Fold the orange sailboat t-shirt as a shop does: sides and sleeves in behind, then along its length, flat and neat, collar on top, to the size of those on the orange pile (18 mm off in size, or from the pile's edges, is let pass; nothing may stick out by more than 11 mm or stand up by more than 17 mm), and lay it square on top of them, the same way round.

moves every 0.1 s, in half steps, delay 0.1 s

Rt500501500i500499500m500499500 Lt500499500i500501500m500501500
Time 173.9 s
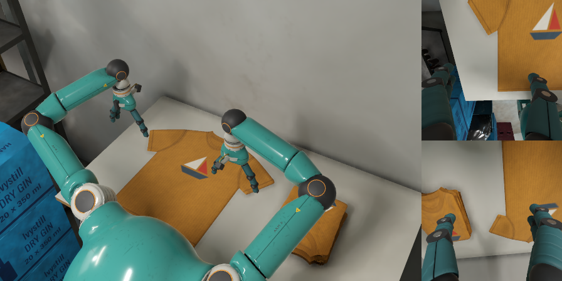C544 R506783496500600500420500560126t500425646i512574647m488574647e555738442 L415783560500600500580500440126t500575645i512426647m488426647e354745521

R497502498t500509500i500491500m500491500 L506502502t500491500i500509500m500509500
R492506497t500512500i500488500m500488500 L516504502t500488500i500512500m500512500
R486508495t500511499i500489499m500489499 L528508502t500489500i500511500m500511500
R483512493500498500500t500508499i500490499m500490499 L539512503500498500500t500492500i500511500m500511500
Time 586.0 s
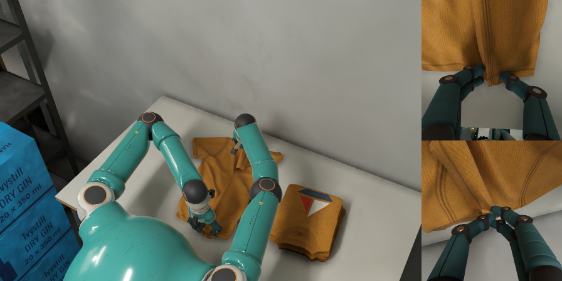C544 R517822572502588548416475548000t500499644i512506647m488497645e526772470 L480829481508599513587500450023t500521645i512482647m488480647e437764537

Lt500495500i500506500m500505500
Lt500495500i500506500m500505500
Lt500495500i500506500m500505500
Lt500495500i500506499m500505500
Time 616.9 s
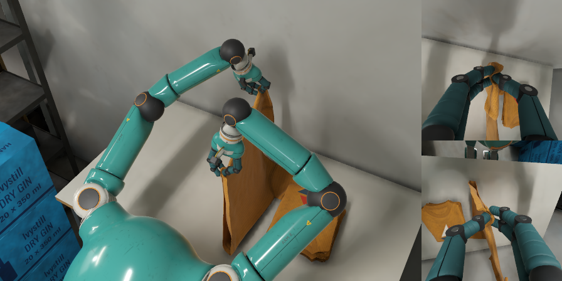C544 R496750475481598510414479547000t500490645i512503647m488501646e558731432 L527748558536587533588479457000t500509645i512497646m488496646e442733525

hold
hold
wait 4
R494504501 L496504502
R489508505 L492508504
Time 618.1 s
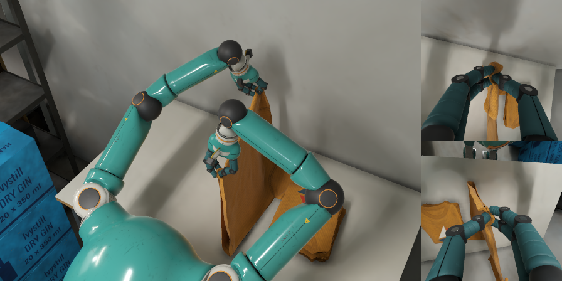C544 R493753476481598510414479547000t500490645i512503647m488501646e557732434 L524750560535588533589480458000t500509645i512497646m488496646e439735528

R467530516 L470524515500498503500
R464532516e487500518 L466526517500498503500
R463534518t500528483e485502521 L466528517500498503500
R461532517 L466530517500498503500
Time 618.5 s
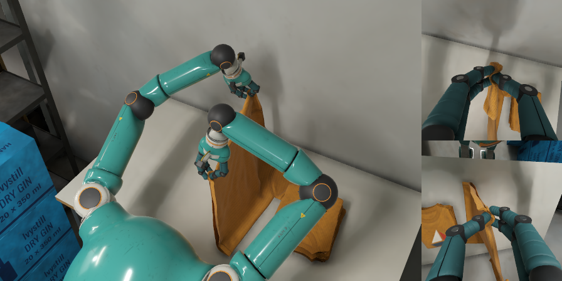C544 R485760480482598510415479548000t500490645i512503647m488501646e553732440 L517756564533588535590482460000t500509645i512497646m488496646e430739533

R463534518502502501500 L466530517500498503500
R465534519 L467530519500498503500
R466534517 L468530517500498503500
R467534516 L468530517500498503500
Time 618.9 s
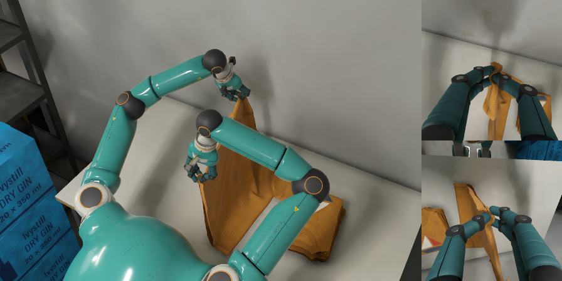C544 R478766484482598510415479548000t500490645i512503647m488501646e550734445 L510761567531588535591484461000t500509645i512497646m488496646e424741536

R466536517 L467530516500498503500
R466536517 L470530515502496504500
R467536516 L470530515
R468536517 L470530515500498503500
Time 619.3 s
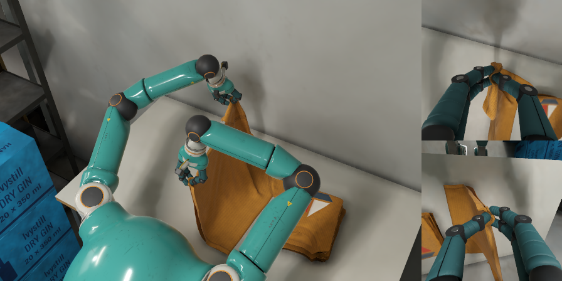C544 R469775488482598510415479548000t500490645i512503647m488501646e545738452 L503769571528589537592486463000t500509645i512497646m488496646e416745539

R468538517 L470532515499496502500
R468538517 L472532515499496502500
R468538517e479510519 L472532515499496502500
R470538515 L471532516500496503500
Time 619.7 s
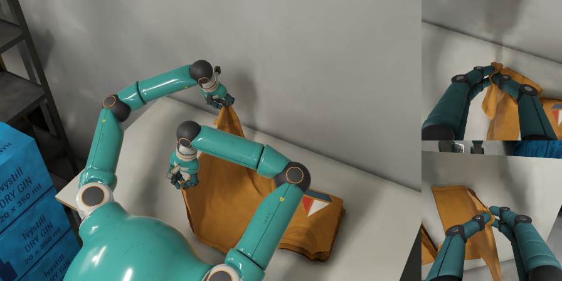C544 R463782492482598510415479548000t500490645i512503647m488501646e541740456 L497775574526589537593487465000t500509645i512497646m488496646e411748541

R470538515 L472534515499498504500
R471540516 L472534515498498503500
R471538516 L474534513499496502500
R472538515 L474534513500496503500
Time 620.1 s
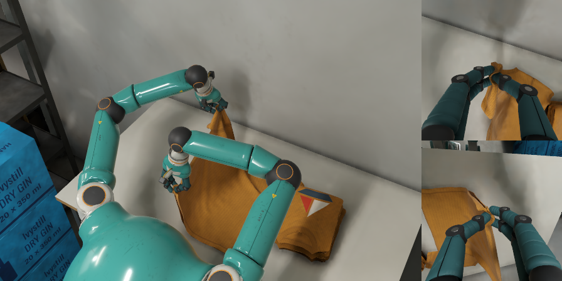C544 R456792496482598510415479548000t500490645i512503647m488501646e534744462 L490783577523590537594489467000t500509645i512497646m488496646e405752542

R472538515 L474534513500496503500
R474538516 L472534515
R472538515 L472534515499496502500
R474536513 L474534513498496503500
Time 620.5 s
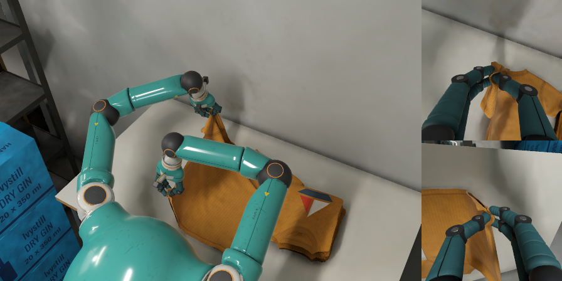C544 R451799499482598510415479548000t500490645i512503647m488501646e530748465 L485790580521590538595490470000t500509645i512497646m488496646e401754542

R476534513 L475534514499494502500
R476534513e480512511 L475536514497494500500
R475536514 L474536513497494500500
R476534513 L475536512497494500500
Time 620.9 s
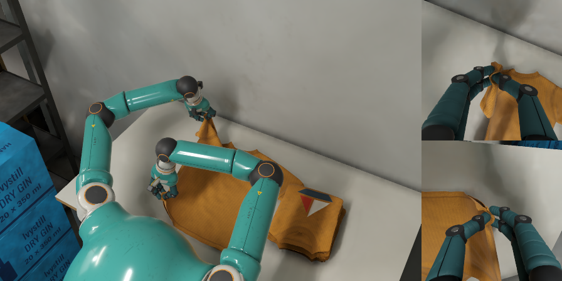C544 R445808502482598510415479548000t500490645i512503647m488501646e524752468 L478799583518591537596491474000t500509645i512497646m488496646e395758543

R480530511 L479532512499494502500
R483528510 L479528512499494502500
R486522510 L483524510
R487518505 L487520508498496499500
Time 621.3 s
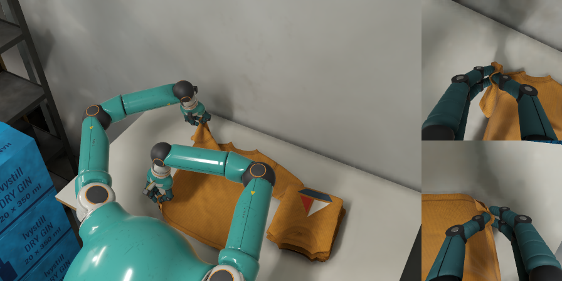C544 R441815505482598510415479548000t500490645i512503647m488501646e520756470 L473805586516592537597492478000t500509645i512497646m488496646e392760543

R490514503 L491516506
R495510504 L492512504500498500500
hold
hold
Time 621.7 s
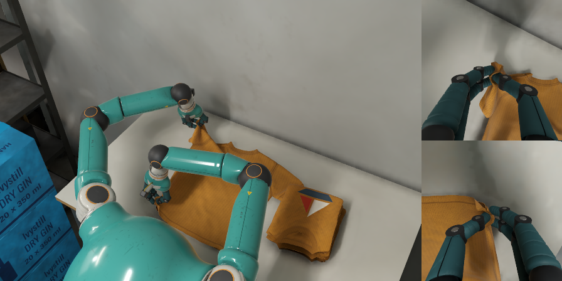C544 R439817506482598511415479548000t500490645i512503647m488501646e518757471 L471809587516592536598491480000t500509645i512497646m488496646e391761543

R500500500
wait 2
R500500497 L501496498
L504492498502502501500e506490499
R502498497502500501500 L506488495503504502500
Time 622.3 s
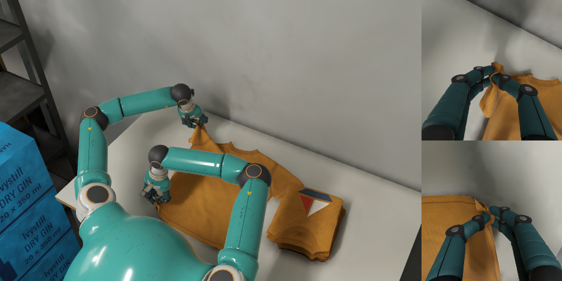C544 R439818505482598511415479548000t500490645i512503647m488501646e518757471 L472808587516592536598491480000t500509645i512497646m488496646e391761543

R503496495 L509486491503506502500
R505498493 L513486489503508502500
R503496492499500502500 L516480487503508502500
R503496492 L516480484503510502500
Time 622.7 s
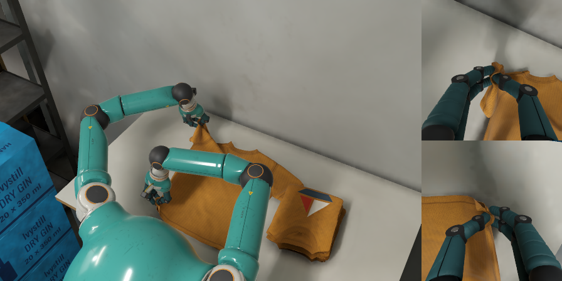C544 R439817505481598511415478548000t500490645i512503647m488501646e520757471 L473805585516591538597493476000t500509645i512497646m488496646e392759542

R505498493 L520482482506510502500
R506498492502500501500 L520484482505510503500
R506498492 L523486482505512503500
R506500492500500503500 L524490480505512503500
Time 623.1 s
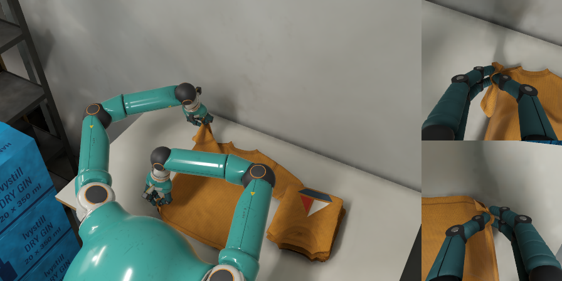C544 R440816503480597511415477548000t500490645i512503647m488501646e522757470 L477801582517590540595496468000t500509645i512497646m488496646e395757543

R506502492502500504500 L522492479504512505500
R507500493502500504500 L525492479504514505500
R509500494502500504500 L526492477504514505500
R507500493 L526494477504512505500
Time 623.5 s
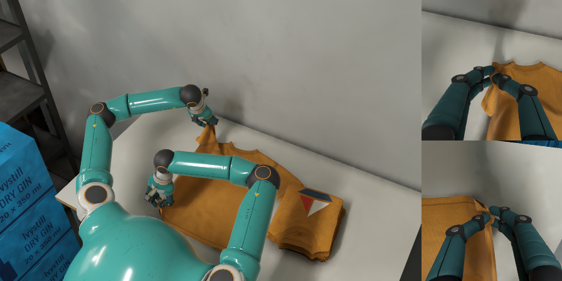C544 R442816501478597513416474548000t500490645i512503647m488501646e526757469 L483799577518589541591501458000t500509645i512497646m488496646e399757543

R507500493500500503500 L527498480503512507500
R506500495502500504500 L525500481503514507500
R506502495502500504500 L525504481503514507500
R507502493502500504500 L527508480503514507500
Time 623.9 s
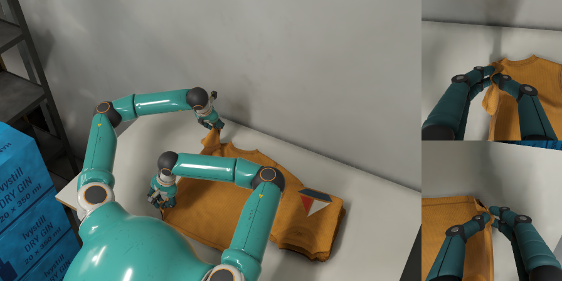C544 R443816500475596514417471547000t500490645i512503647m488501646e529758468 L489799572518589541586506449000t500509645i512497646m488496646e405756543

R506504495502502504500 L528512481503514507500
R506506495502500504500 L527518482501514508500
R506508495502500504500 L527522482501514508500
R506508495 L526522484503514507500
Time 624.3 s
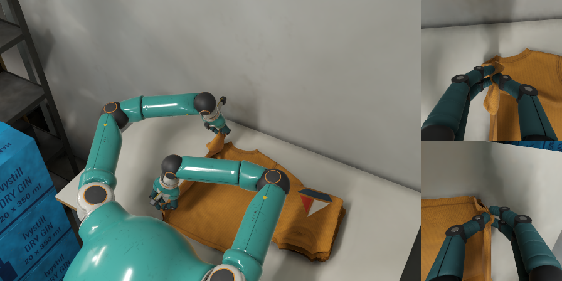C544 R445817499473595516417469547000t500490645i512503647m488501646e531759467 L494801568517590541581511442000t500509645i512497646m488496646e409757543

R506506495500500503500 L526524484503514507500
R506506495502500504500 L523524485501514508500
R505508496502500504500e515502493 L522524486501512508500e524500497
R505508496502500504500 L519522487500512507500
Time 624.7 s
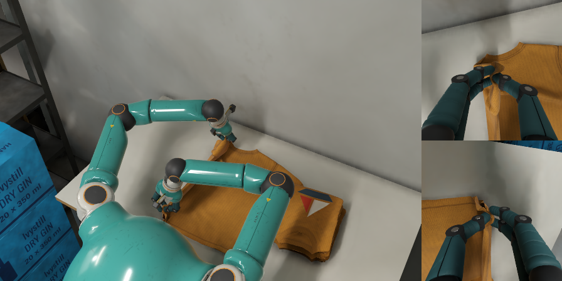C544 R446819497470594517419466547000t500490645i512503647m488501646e535761465 L500807564516590541572517433000t500509645i512497646m488496646e416759543

R505506496502500504500 L519522487499510509500
R503508495502500504500 L520524489499510509500
R505508496502500504500 L520526489501510508500
R504508498502500504500 L514526490501510508500
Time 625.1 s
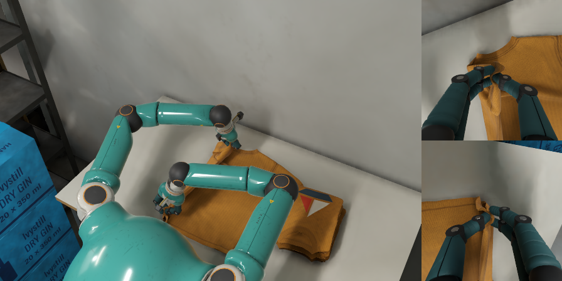C544 R447820497468593518419463546000t500490645i512503647m488501646e537762464 L504811562514591539566521428000t500509645i512497646m488496646e421760542

R504508498502500504500 L514524490500508507500
R503506500502500504500 L512522494498508506500
R503504500 L509520494499506504500
R503504500 L505514496499504504500
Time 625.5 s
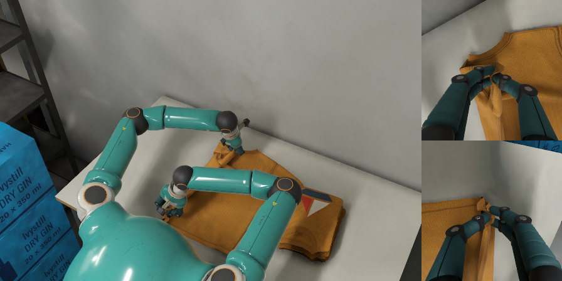C544 R448822497465591520421460545000t500490645i512503647m488501646e540764463 L507817560511592538559525423000t500509645i512497646m488496646e426763541

R501504498502500501500 L504510498500504503500
hold
hold
hold
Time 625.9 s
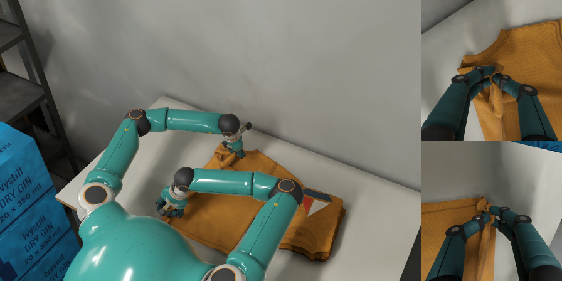C544 R448823496464591521421459545000t500490645i512503647m488501646e540765463 L508819560510592538557526422000t500509645i512497646m488496646e427763541

hold
L501500498500500503500
R500502500 L503504500499500504500
R501504498 L504506498498500506500
R501506498499500502500 L504508498500498507500
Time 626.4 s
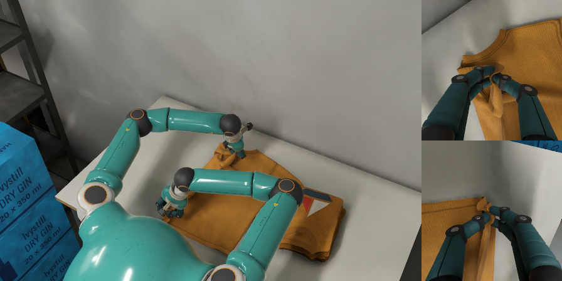C544 R448823496464591521421459545000t500490645i512503647m488501646e540765463 L508819559508592538557527422000t500509645i512497646m488496646e428763541

R503504500500500503500 L507508497500498507500
R503504500 L507510497499500509500
R501506498 L505510496499500509500
R501506498 L505510496499500509500
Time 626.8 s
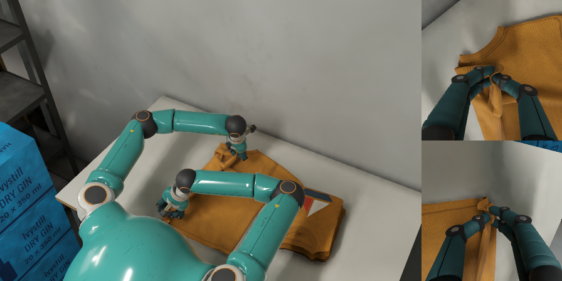C544 R448824496463591521421458545000t500490645i512503647m488501646e541766462 L509821559502593537556530422000t500509645i512497646m488496646e432764539

R502506497 L507508497499498509500
R502506497500500503500 L507508497499498509500
R501506498 L507508497500500507500
R501504498 L504508498500500507500
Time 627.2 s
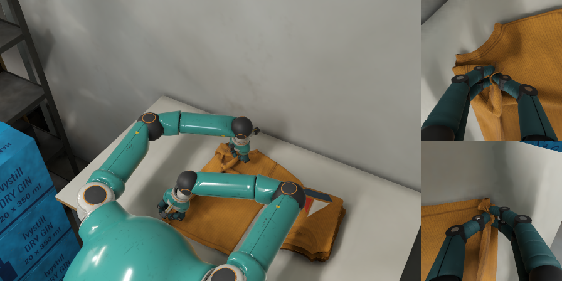C544 R449825496462590521422457545000t500490645i512503647m488501646e542767462 L510823558496593536554532423000t500509645i512497646m488496646e437765537

R500502500 L504508498500500507500
R500502500 L503506500499500504500
hold
L500500500
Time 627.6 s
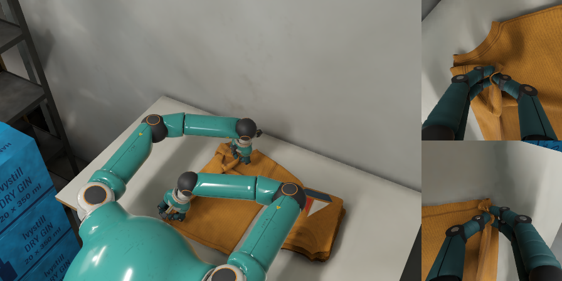C544 R449826496462590521422457545000t500490645i512503647m488501646e542768462 L511825558492593536553534423000t500509645i512497646m488496646e440765536

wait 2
Lt500476485i500519489m500518490
Lt500490494i500504496m500504496
Lt500508500i500486500m500487500
Lt500515501i500480501m500481501
Lt500518502i500480501m500480502
Lt500511501i500489501m500489501
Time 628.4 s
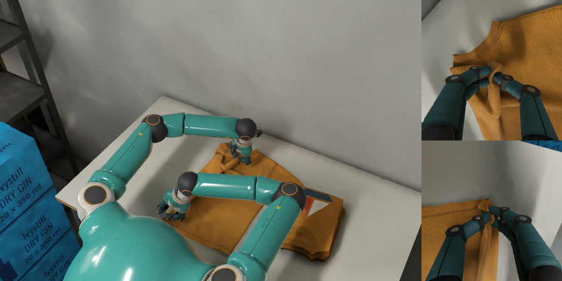C544 R449826495462590521422457545000t500490645i512503647m488501646e542768462 L511825558492593536553534423011t500515644i512487646m488487645e440765536

Lt500503500i500496500m500496500
hold
Lt500499500i500501500m500501500
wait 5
L500496500498498499500t500509500i500491500m500491500
L502492501t500517500i500483500m500483500
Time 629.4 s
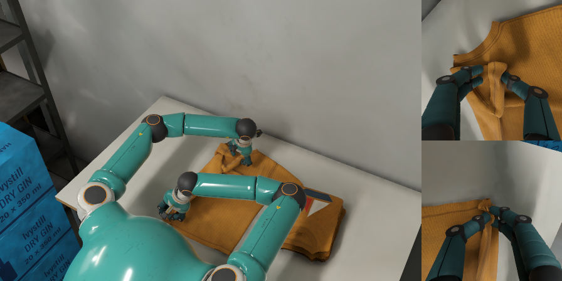C544 R449826495462590521422457545000t500490645i512503647m488501646e542768462 L511825558492593536553534423030t500524645i512477647m488477647e440765536

L500488503496496499500t500524500i500476500m500476500
L502484501496494499500t500526500i500473500m500473500
L500482503495494497500t500525500i500474500m500475500
L502480504493494495500
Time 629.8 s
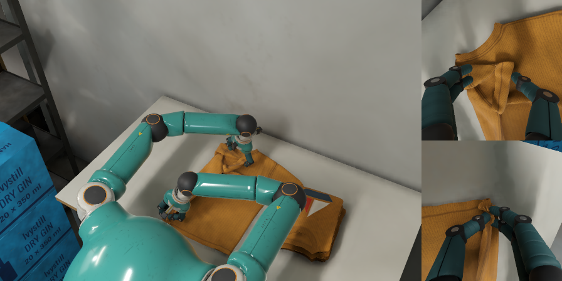C544 R449826496462590521422457545000t500490645i512503647m488501646e542768462 L511822558492594533556532423077t500548646i512454647m488454647e441764535

L500480507492492497500
L501482506492490497500
L501486508493488495500
L501490508492486494500
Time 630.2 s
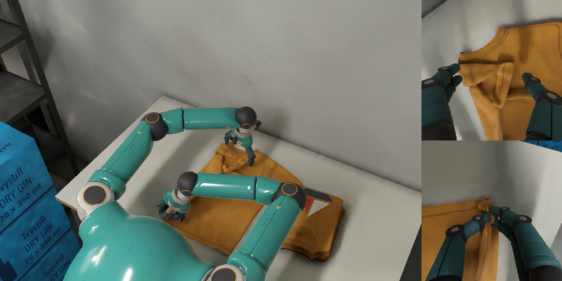C544 R449826495462590521422457545000t500490645i512503647m488501646e542768462 L511818559493596527562526426110t500564646i512437647m488438647e441763535

L499492512492484494500
L498494513492482494500
L498496516492482494500
L497496518492482494500
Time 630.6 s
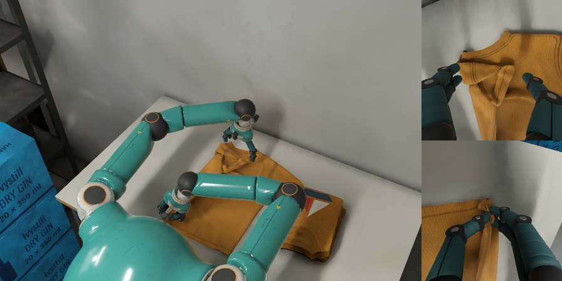C544 R449826495462590521422457545000t500490645i512503647m488501646e542768462 L511816561494598521571519432110t500565646i512437647m488438647e441763535

L496498517492482494500
L496498517492482494500
L497498515492482494500
L498498513492482494500
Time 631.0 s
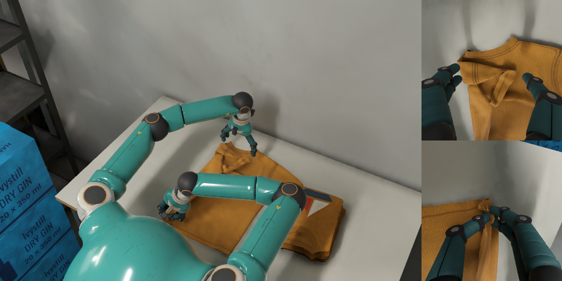C544 R449826496462590521422457545000t500490645i512503647m488501646e542768462 L511815565496599513581511442110t500565646i512437647m488438647e442763535

L496502512493484495500
L497506510495486497500
L499510509495488497500
L500514507495490497500
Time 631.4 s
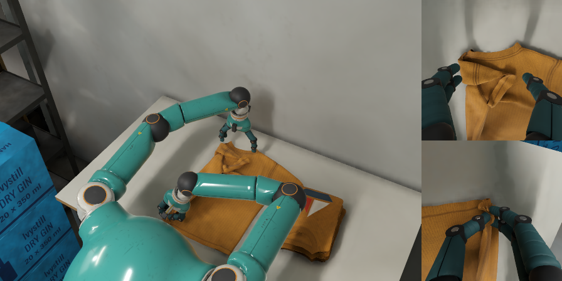C544 R449826495462590521422457545000t500490645i512503647m488501646e542768462 L510816567498600508587506451110t500565646i512437647m488438647e442764535

L498516506495490497500
L499518504497490498500
L499518504497492498500
L500516503497494498500
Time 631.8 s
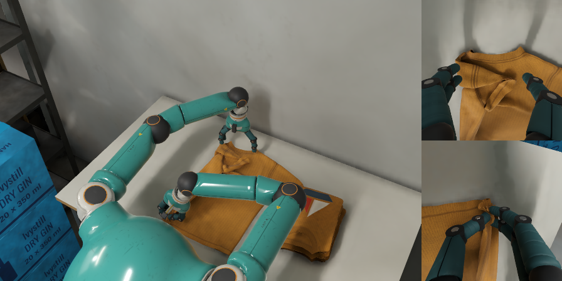C544 R449826496462590521422457545000t500490645i512503647m488501646e542768462 L510819569500600505591502458110t500565646i512437647m488438647e442766535

L499510502498494499500
L500508500
hold
hold
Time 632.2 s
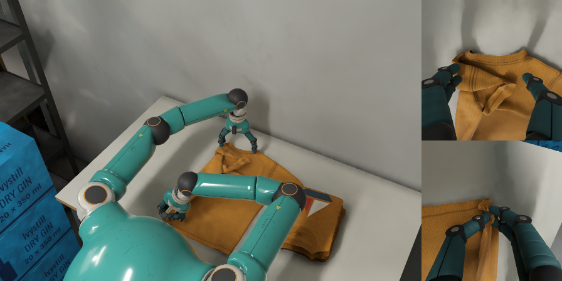C544 R449826495462590521422457545000t500490645i512503647m488501646e542768462 L510822569501600503592501462110t500565646i512437647m488438647e442768535

hold
L500504500498500499500
L502508501
L502514501
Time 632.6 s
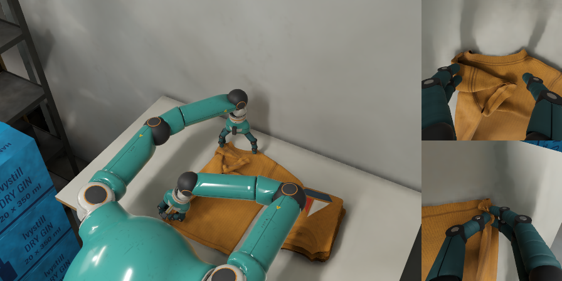C544 R449826495462590521422457545000t500490645i512503647m488501646e542768462 L510823569501600503592500462110t500565646i512437647m488438647e442768535

L502518501
L500518503
L502516501498500499500
L502512501
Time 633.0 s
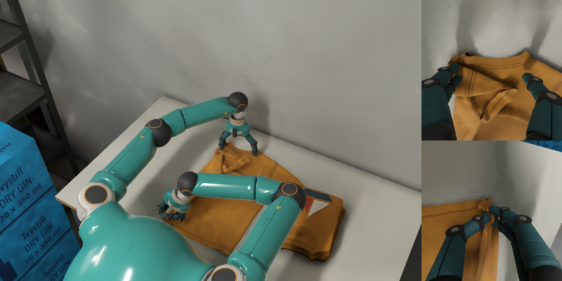C544 R449826495462590521422457545000t500490645i512503647m488501646e542768462 L511827569501600502592500462110t500565646i512437647m488438647e443770535

L500512500
L500510500
L502510501
L503508500
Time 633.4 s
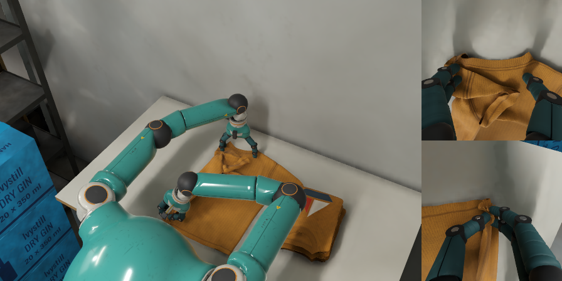C544 R449826495462590521422457545000t500490645i512503647m488501646e542768462 L511829569502600502592499462110t500565646i512437647m488437647e443771535

L501506498
L500506500i500501500
hold
Lm500501500
Li500502500
hold
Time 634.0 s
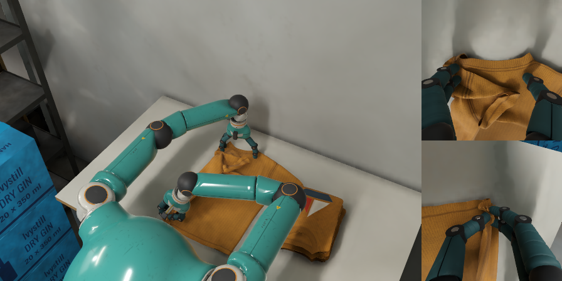C544 R449826495462590521422457545000t500490645i512503647m488501646e542768462 L511829569501600502592500462111t500565646i512437646m488437646e444771534

L502504501
L502504504498502499500
L504504505t500499500
L504504505498504499500
L504504508500506500500
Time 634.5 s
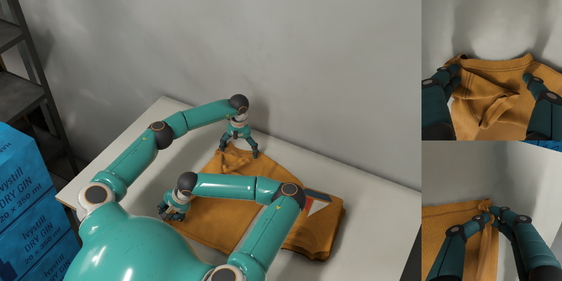C544 R449826495462590521422457545000t500490645i512503647m488501646e542768462 L511829570501600502592500461111t500564646i512437646m488436646e445771533

L506504509m500502501
L506504509500506497500
L506504509500506497500
L506504509498506499500
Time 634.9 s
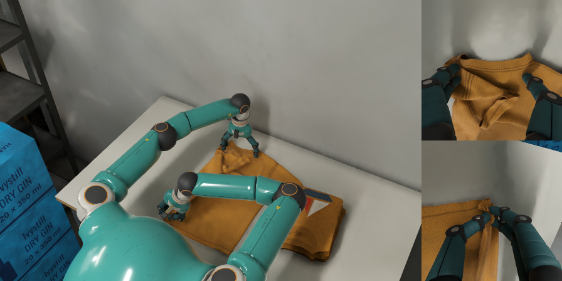C544 R449826495462590521422457545000t500490645i512503647m488501646e542768462 L512829571501600502590500457110t500564646i512437646m488436646e448771531

L506504509500506500500
L507504510501506498500
L507504510500506497500
L506504509
